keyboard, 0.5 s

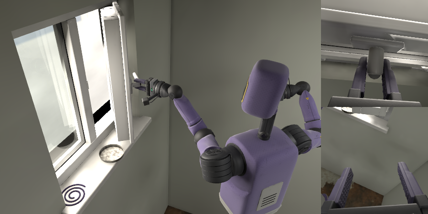R 459 607 1042, -95 30 12, 0 -36 93, 68. L -103 518 1004, -89 0 45, 0 -100 0, 21. Camera 2233, 0 54 84, 100 1 0

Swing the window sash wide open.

R> d3 s1 L> d65 r1 w45 q1 x21
